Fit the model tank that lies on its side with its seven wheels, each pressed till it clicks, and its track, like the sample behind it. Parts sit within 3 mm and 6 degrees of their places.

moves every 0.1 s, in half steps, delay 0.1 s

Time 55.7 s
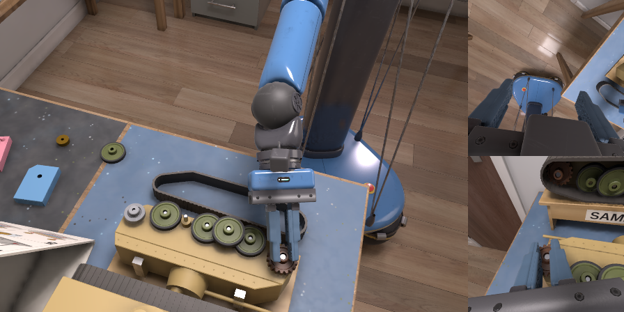C552 R524644314506552415400499492016e540595438 L607591317500600499400500493094e629559388

R501538502
R501524502
R501512502
R501502502
R501500502
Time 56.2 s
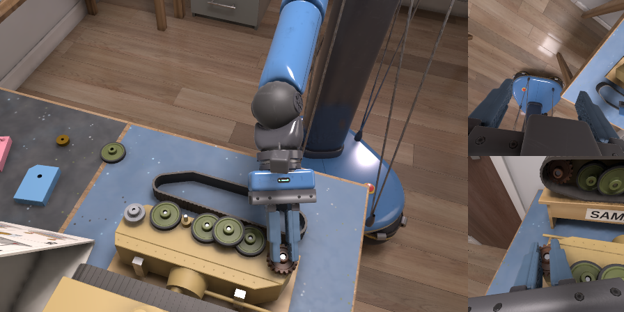C552 R524644314507554416400499492016e540596439 L606592315500600500400500493094e629559388

R500498503
hold
hold
R501500502502500499511
hold
hold
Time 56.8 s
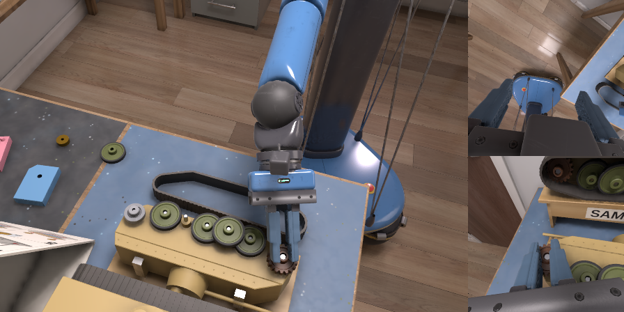C552 R524644314507556417400500492016e540595438 L606592315500600500400500494094e629559388

hold
hold
R500502500
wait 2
R498490501
R494476505
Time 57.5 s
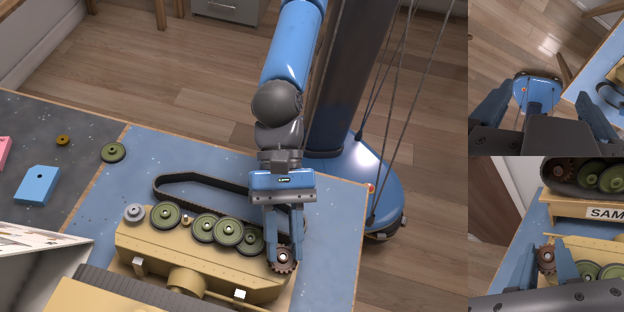C552 R524644314507556418400500491027e540595438 L606592316500600500400500493094e629559388

R480464513500502500500
R462460527500504500516
R440472544500510500500
R423490557500514500500
R417504562501516502500
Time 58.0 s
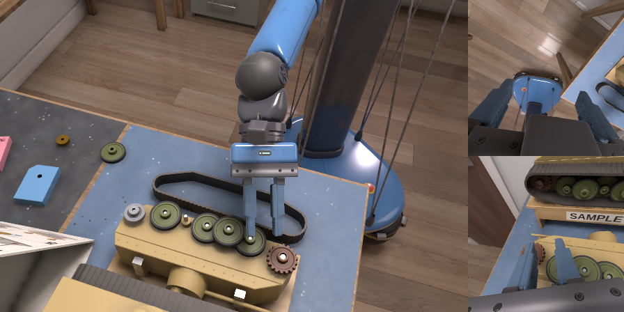C552 R514636322503556418400500497035e540596444 L606592315500600500400500493094e629559388

R417512562501516502500
R418518564500518500500
R419522565500518500500
R419526565503516500500
R422528566503516500500
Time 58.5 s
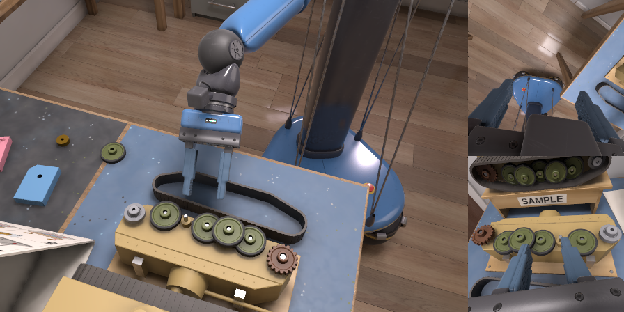C552 R491640340490557419401500512043e543596451 L606592315500600500400500493094e629559388

R422528566500518500500
R422530566500518500500
R421532564503516500500
R422532563503516500500
R422530563501516502500
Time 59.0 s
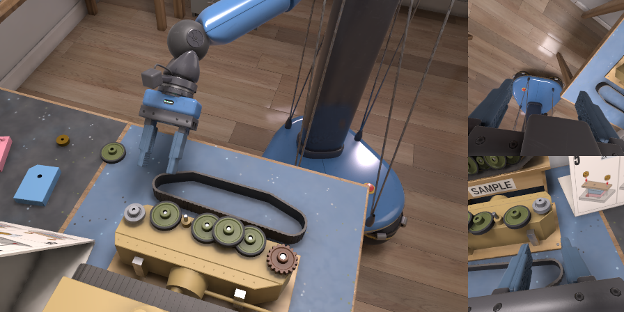C552 R469648358478558422404500527043e544596452 L606592316500600500400500493094e629559388

R422530566501518502500
R423532564502518499500
R427532562502516499500
R436528552503512500500
R451524541501508502500
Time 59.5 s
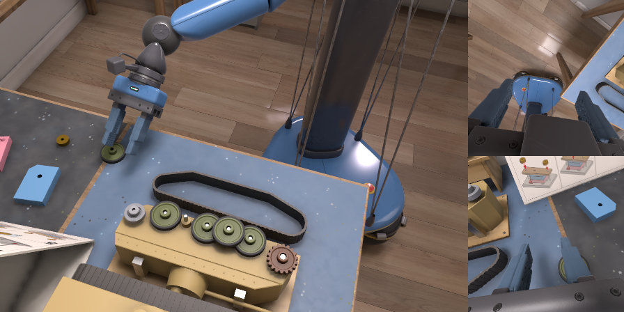C552 R450656374467558426409500541043e538596449 L606592316500600500400500493094e629559388

R471516525
R489508511500502500500
hold
R500498500
hold
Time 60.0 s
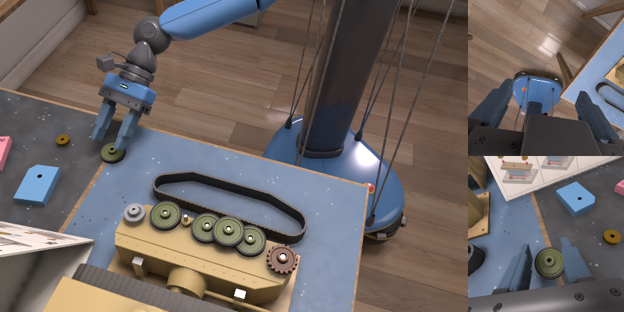C552 R442660380464558427410500544043e533596448 L606592315500600500400500493094e629559388

hold
R500508500500500500487
R500518500
R500520500
R500520500
R500514500
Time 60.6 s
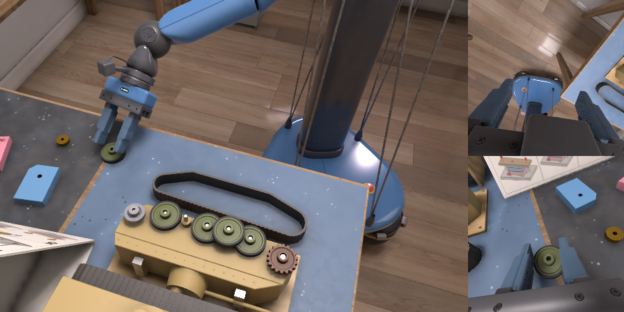C552 R442663380464558427410500544031e532596447 L606592315500600500400500493094e629559388

R500508500502500499470
R500504500
hold
hold
R502488499
